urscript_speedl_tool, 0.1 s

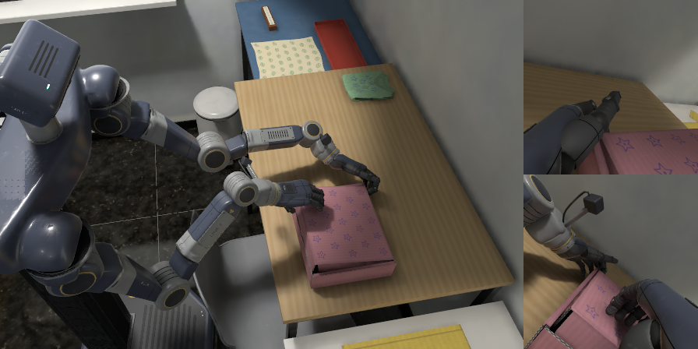R 101 1030 730, 31 95 10, 91 -32 27, 53, tips 15 14 124, 21 81 126, 4 82 125, -13 81 122, -27 83 109. L 269 1090 798, 13 54 -83, -99 3 -13, 0, tips 64 -95 80, 23 -80 105, 4 -84 111, -13 -76 105, -31 -68 91. Base. Camera 1996, -1 78 63, 100 1 0

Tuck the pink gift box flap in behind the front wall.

speedl(in_tool([-0.001, -0.013, 0.021, 0.19, 0.01, 0.01]), a=5) # right
rq_move(119) # right
set_thumb([0.000, 0.000, 0.000]) # right
set_index([0.000, 0.000, 0.000]) # right
set_middle([0.000, 0.000, 0.000]) # right
set_ring([0.000, 0.000, 0.000]) # right
set_little([0.000, 0.000, 0.000]) # right
speedl(in_tool([0.000, 0.000, 0.000, 0.00, 0.00, 0.00]), a=5) # left
rq_move(255) # left
set_thumb([0.000, 0.000, 0.000]) # left
set_index([0.000, 0.000, 0.000]) # left
set_middle([0.000, 0.000, 0.000]) # left
set_ring([0.000, -0.012, 0.004]) # left
set_little([0.000, 0.000, 0.000]) # left
set_base([0.000, 0.000, 0.00])
